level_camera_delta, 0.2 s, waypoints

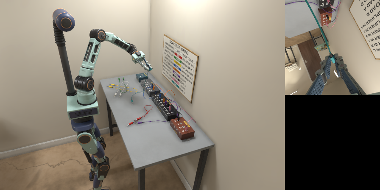R 48 691 1483, 56 30 -77, 83 -18 53, 14. Base. Camera 1098, 0 54 84, 100 0 0

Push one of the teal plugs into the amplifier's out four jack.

R518526488529509493486 B500500500
